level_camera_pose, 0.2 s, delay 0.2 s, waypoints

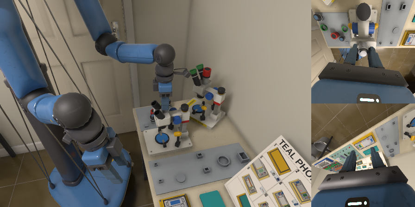R -105 502 311, 32 95 -5, 14 0 99, 44. L 31 563 657, 2 100 0, 4 0 -100, 35. Base. Camera 801, -1 65 76, 100 1 0
R474625328532595495514500599044 L508641414502600500504500400035 B500500500

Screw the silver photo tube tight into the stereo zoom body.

R474625328532595496514499599044 L508641414502600500547499412035
